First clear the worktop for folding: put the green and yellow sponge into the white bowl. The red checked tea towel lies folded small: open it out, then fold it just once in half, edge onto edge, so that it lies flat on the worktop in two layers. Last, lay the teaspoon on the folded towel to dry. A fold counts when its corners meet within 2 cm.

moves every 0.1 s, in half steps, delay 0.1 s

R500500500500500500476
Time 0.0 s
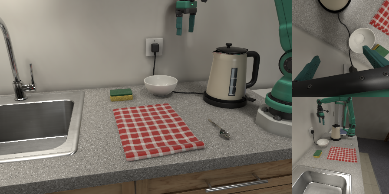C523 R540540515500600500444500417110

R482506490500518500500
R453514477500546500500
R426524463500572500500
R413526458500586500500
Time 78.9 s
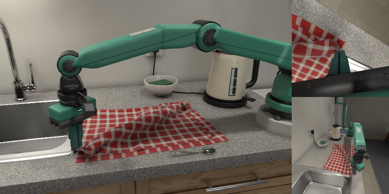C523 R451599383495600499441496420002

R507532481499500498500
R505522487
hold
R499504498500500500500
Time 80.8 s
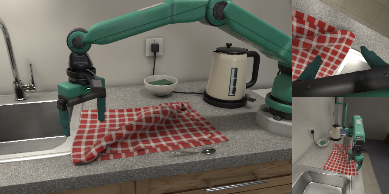C523 R459584393495600499432496427100

R564478612500536496500
R562488613500538496500
R562496613501538497500
R561504615501536497500
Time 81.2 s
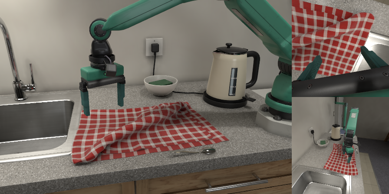C523 R469581412497600500418498443100

R561508615501536497500
R559514616501536497500
R558518614501538497500
R558522614499536498500
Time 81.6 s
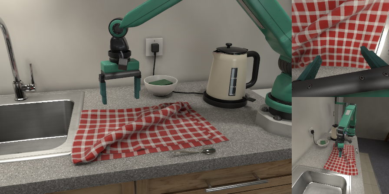C523 R479583432498600500408499462100

R557522612499534498500
R556524611498528496500
R541518582499520498500
R523512547
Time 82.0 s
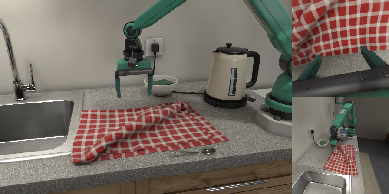C523 R488586449500600500402500478100

hold
hold
hold
R479504498500524500460
R462508498500550500460
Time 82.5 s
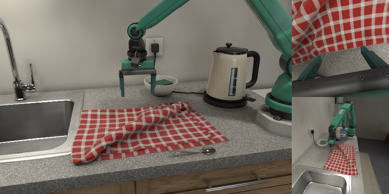C523 R489587453500600500402500481100

R447512495500572500460
R447514495500578500460
R449514494500578500460
R452512495500578500469
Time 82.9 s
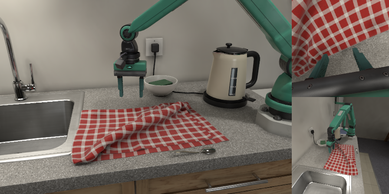C523 R481589452500600500402500520044

R452512495500578500500
R453510497500580500500
R453512497500580500500
R454512496500580500500
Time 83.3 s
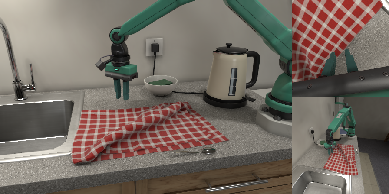C523 R474591451500600500418500557024

R452512495501578502500
R450512496501578502500
R446512496501578502500
R447514495500574500500
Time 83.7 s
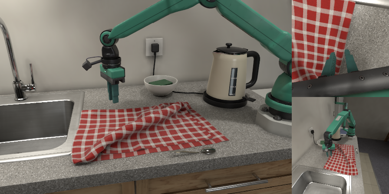C523 R466593451500600500452500588024

R461510496500552500500
R479506498500528500500
hold
hold
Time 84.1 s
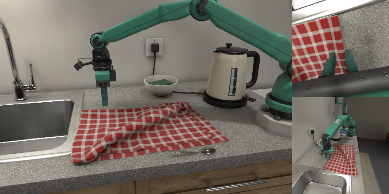C523 R459595450500600500485500599024

hold
R499528503500504500500
R498554505500508500500
R498562505500508500500
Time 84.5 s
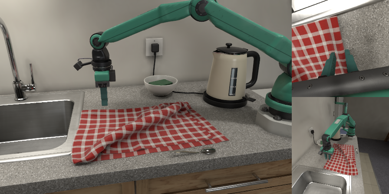C523 R459597450500600500486500599024

R500544504
R500520500501500502500
R501508502500498500494
R499502503500496500500
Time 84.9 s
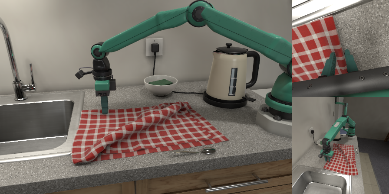C523 R459604451500600500489500599024

R499500507500494500486
R498500510500494500500
R499500512500492500495
R499500512500492500495
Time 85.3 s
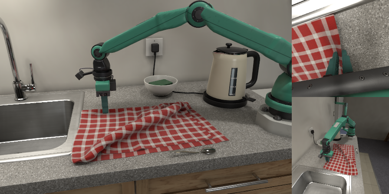C523 R458604452500600500486500599002

R499500512500492500500
R500500509500492500500
R500500504500492500500
hold
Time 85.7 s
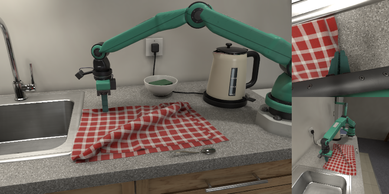C523 R458604453500600500482500598002

R500500500500496500500
hold
hold
hold
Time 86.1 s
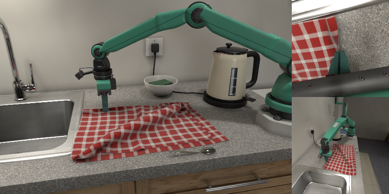C523 R458604454500600500479500598002

R498486510
R497472519
R494458527
R494458525
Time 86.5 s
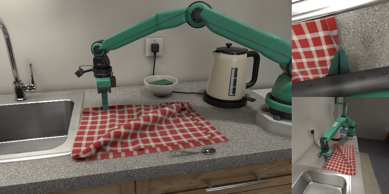C523 R458601456500600500479500598002

R497470517
hold
hold
hold
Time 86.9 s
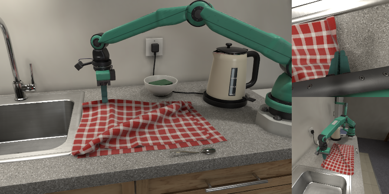C523 R457597458500600500479500598002

hold
R499500503
R497508512
R495516524
R495522533
R495526533
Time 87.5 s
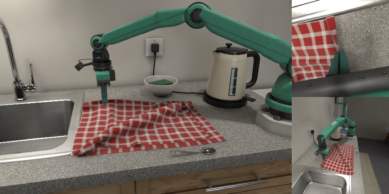C523 R457598460500600500479500598002

R497528532
R497530528
R498522521
hold
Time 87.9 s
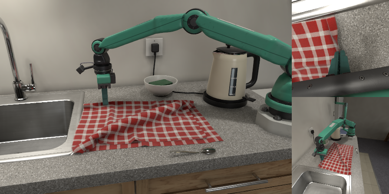C523 R456603466500600500479500598002

hold
hold
R500498500500500500526
R500496500
R500494500
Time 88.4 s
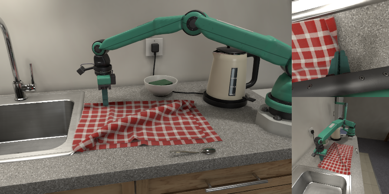C523 R456604467500600500479500598003

R500486500
R500460500
R505432498
R528426494
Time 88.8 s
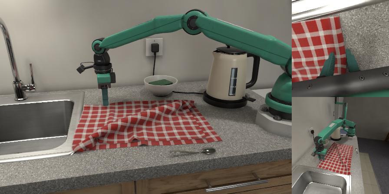C523 R456601467500600500479500598028

R555442491500502500500
R578460487500502500497
R595472486
R605478485500502500500
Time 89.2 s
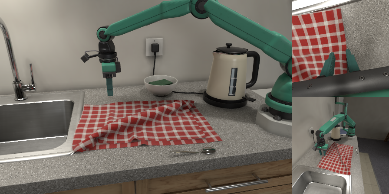C523 R463591465499600500479500598028

R620486488499504498500
R632490491
R639498497499504498500
R644504503499504498500
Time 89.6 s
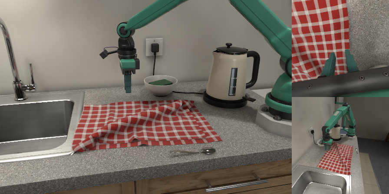C523 R485587463499600500481500598025

R643512510499504498500
R643516515499504498500
R641522520499504498500
R637524522499504498500
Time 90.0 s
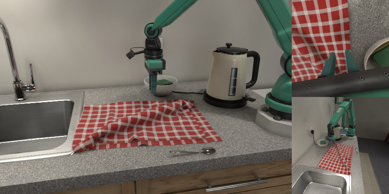C523 R509589465499600500484500599025

R605520519
R561512510
R521504504
hold
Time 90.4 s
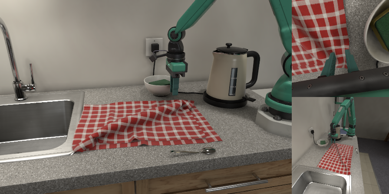C523 R526592468500600500485500599025

hold
R509498487500482500512
R521498473500462500522
R529498463500446500500
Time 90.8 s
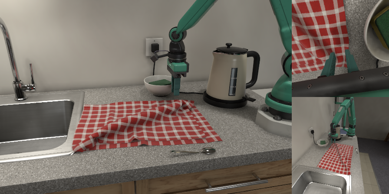C523 R527592467500600500480500598025

R528500461500442500525
R523508468500442500500
R516518477500444500500
R511530486500454500500
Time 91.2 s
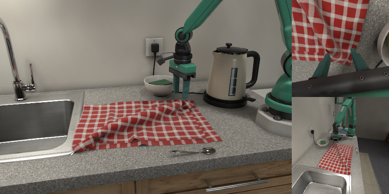C523 R531593461500600500449500586051

R506538493500466500500
R501540497
R498538501500490500482
R500526500500494500500
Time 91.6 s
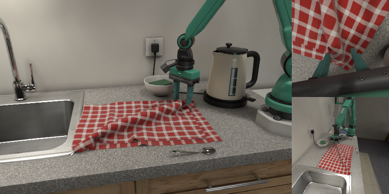C523 R532599460500600500434500575051

R500514500500494500470
R500504500500494500500
R500500500500492500492
R500500500500490500492
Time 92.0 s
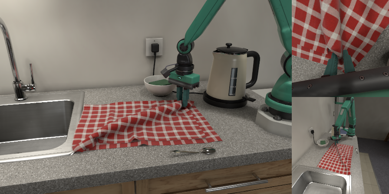C523 R532601460500600500431500572006

R500500500500490500495
R500500500500492500500
R500500500500492500500
hold
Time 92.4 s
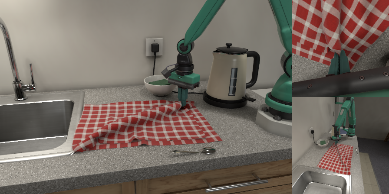C523 R532601460500600500427500568002

hold
hold
R497488517
R493476534
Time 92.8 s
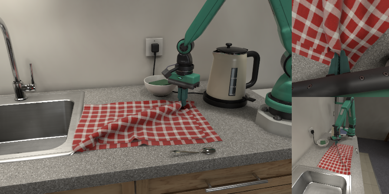C523 R532601460500600500426500567002

R492470550
R492472554
R492482554
R492492554
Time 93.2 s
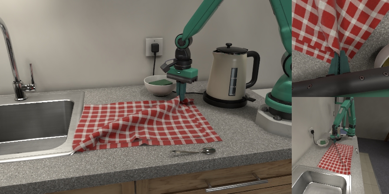C523 R531597468500600500426500567002

R492508545
R494522536
R496532521
R498536510
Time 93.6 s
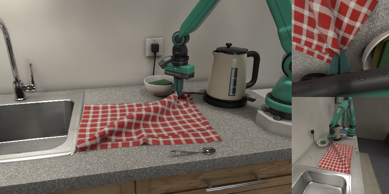C523 R529598475500600500426500567002

R499526503
hold
hold
hold
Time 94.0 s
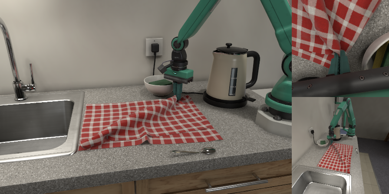C523 R529602476500600500426500567002

hold
R502502499500500500526
R502500499
R502496499
R500488500
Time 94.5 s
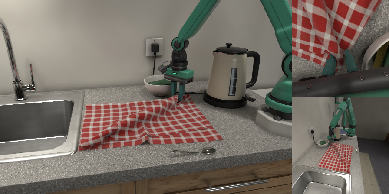C523 R529602476500600500426500567028

R500458500
R498428501500500500504
R490404498500498500500
R479402492500492500508
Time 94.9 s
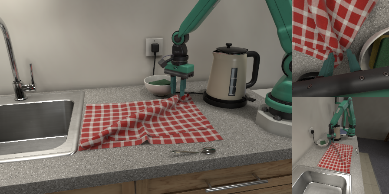C523 R529592476500600500426500567032

R448422477501472502500
R416448465501448502500
R397472456502428504500
R393484458503418503500
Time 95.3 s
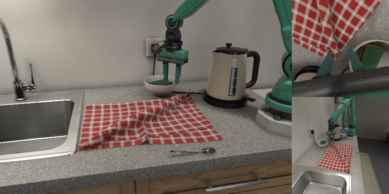C523 R520582472499600501415499552040

R396490459503414503500
R396492464503414503500
R394498464503414503500
R393502467504412505500
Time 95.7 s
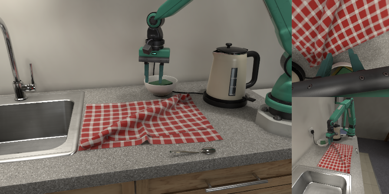C523 R500580464497600501400497498040

R393510471504412505500
R393514476506412504500
R393520478505412502500
R392524480506412504500
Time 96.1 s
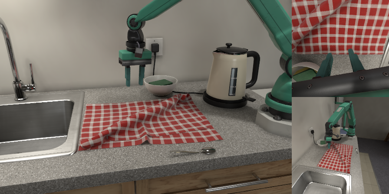C523 R484581460494600501411496454040

R393528482506412504500
R394530484506412504500
R395532486508412503500
R398534487508416503500
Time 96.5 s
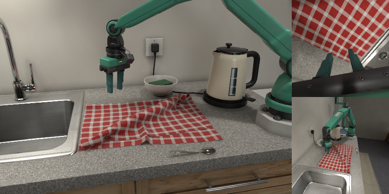C523 R465586457492600501446497416040

R407532489506430504500
R417530491506448504500
R427526493504460505500
R438522495503470503500
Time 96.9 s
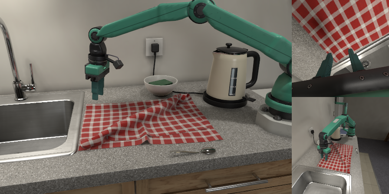C523 R450591455490600502482500402040

R461514496503480503500
hold
hold
R498500501500500500500
